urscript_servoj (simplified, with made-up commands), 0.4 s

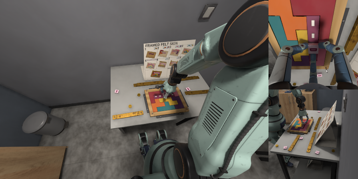R joints 13 15 127 5 28 14, 345 -83 52, 1 0 -100, 86 -50 1, 30, tips 0 -24 146, 21 12 146, -18 11 146. Torso joints 203. Base. Camera 45 200 656, 52 -7 -85, -14 -99 0
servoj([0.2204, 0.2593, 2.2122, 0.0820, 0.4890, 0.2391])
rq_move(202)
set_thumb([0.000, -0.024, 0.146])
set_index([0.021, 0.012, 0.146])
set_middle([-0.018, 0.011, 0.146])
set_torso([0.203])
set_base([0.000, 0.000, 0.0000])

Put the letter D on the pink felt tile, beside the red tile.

servoj([0.2209, 0.2709, 2.2132, 0.0913, 0.4779, 0.2284])
rq_move(228)
set_thumb([0.000, -0.017, 0.144])
set_index([0.015, 0.006, 0.143])
set_middle([-0.015, 0.009, 0.145])
